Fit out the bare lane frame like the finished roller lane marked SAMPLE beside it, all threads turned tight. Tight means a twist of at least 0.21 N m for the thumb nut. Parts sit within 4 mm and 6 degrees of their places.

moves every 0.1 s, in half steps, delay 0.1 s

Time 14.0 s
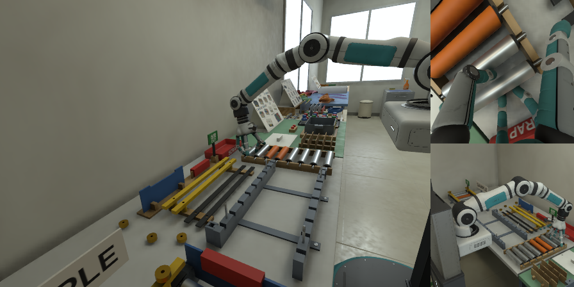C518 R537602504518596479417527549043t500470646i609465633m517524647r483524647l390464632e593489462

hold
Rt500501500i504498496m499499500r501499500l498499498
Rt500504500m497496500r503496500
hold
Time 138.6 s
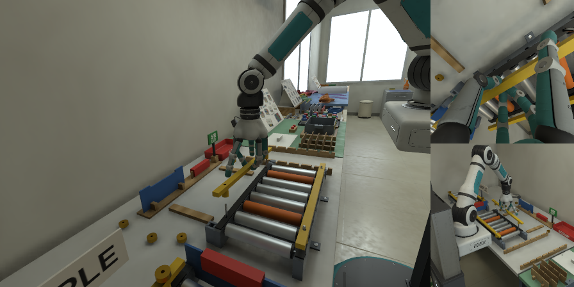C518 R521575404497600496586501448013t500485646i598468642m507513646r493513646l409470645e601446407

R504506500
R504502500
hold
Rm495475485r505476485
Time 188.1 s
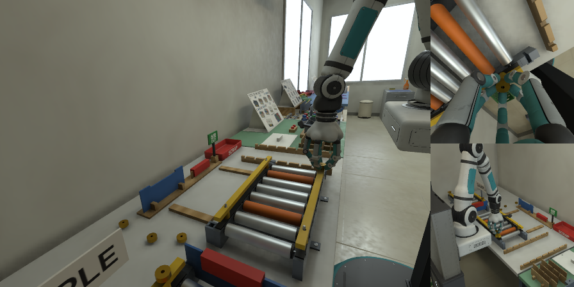C518 R583583414500600500582500443025t500481647i519493648m513517648r489517647l482494647e629429410

R504500502498610499500t500507497i491503495m494492496r504493496l506502496
R504498502498610499500t500512494i485506491m490487492r508487492l513504492
R504498502500610500500t500515492i480508488m488484489r511483489l518506489
R502498501500608500500i482508489
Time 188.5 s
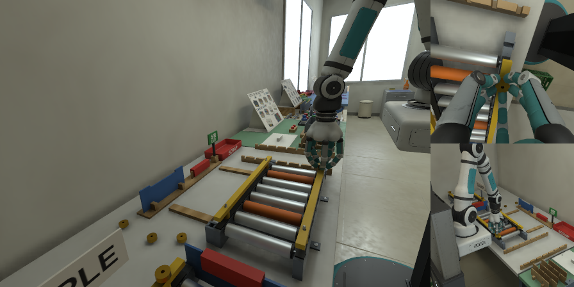C518 R583583414500600500517500401022t500481647i517493646m511516647r489516647l483495646e629429410

R502498501500608500500t500514493m490485490l517505490
R502498501500610500500
R502498501500610500500
R502498501498608499500
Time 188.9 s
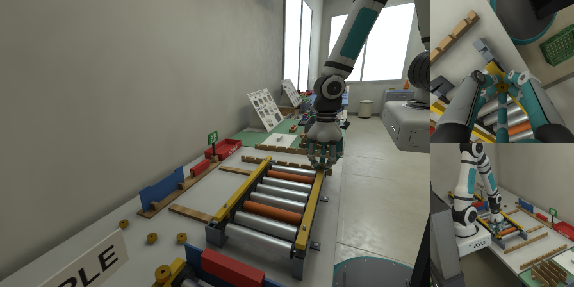C518 R583583414500600500441500419022t500481647i517493646m511516646r490516646l483495646e629429410

R502496501498608499500
R502496501500610500500
R503498499500610500500
R503498499500610500500i483508490m491484491r509483490
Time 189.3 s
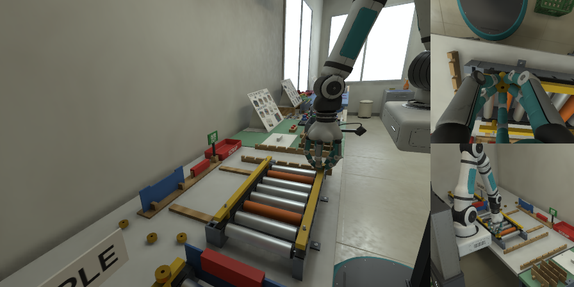C518 R583583414500600500401500486022t500481647i517493646m511516646r490516646l483495646e629429410

R502496501500608500500
R502496501500608500500
R503498499499610502500
R503498499499610502500
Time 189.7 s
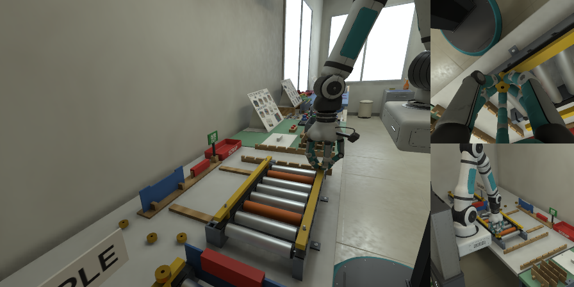C518 R583583414500600500421500561022t500481647i517493646m511515647r490516647l483495646e629429410

R502496501500610500500
R502498501498606499500i484509490m490485490r508482489l518503490
R500498500498596499500
R500496500500582500500i484512490m487487490r507481489l519500490
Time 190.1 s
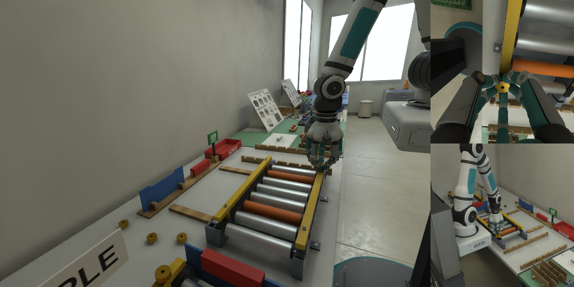C518 R583583414500600500487500599021t500482646i516491646m513514647r491517646l483497646e629429410

R500496500500566500500i485514489l519498490
R500496500499552502500
R502496501499530502500i485516489m484489489l520495489
hold
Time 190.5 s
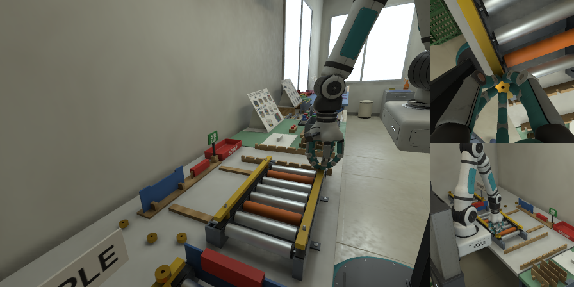C518 R583583414500600499531501595021t500483646i516490646m514513647r490516646l483498646e629429410

R502496501500502500500i486517489m483489489l520494489
hold
Ri486518489m483490489l520493489
R502496501500502500500
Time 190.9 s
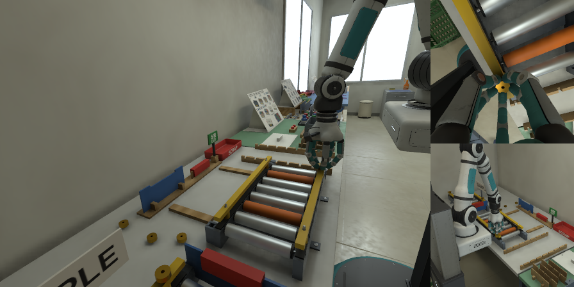C518 R583583414500600500532500595021t500483646i516491646m514514646r490515646l483497646e629429410

Ri486518489m482490490l520492489
R502496501500510500500t500514492i484519487m481488488r509481488l522494488
R502496501500524500500m481487488r510480487l523495487
R502496501500536500500
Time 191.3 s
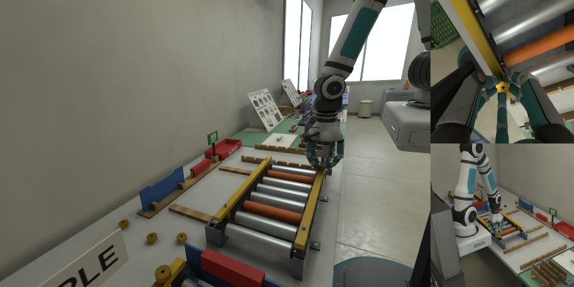C518 R583583414500600500536500593021t500483646i517492646m513515646r489515646l483495646e629429410

R502496501500540500500m481487487r511481487
R502496501500532500500
hold
hold
